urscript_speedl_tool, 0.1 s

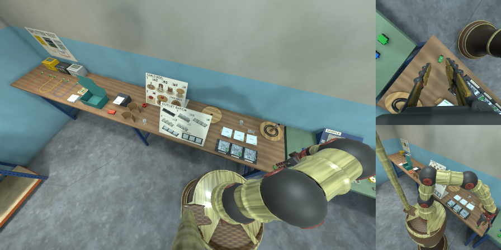R 690 939 208, 0 100 0, -90 0 -43, 42. Base. Camera 1882, 0 87 50, 100 0 0

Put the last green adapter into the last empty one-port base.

speedl(in_tool([0.005, 0.020, 0.155, 0.03, 0.02, 1.31]), a=5)
rq_move(174)
set_base([0.000, 0.000, 0.00])
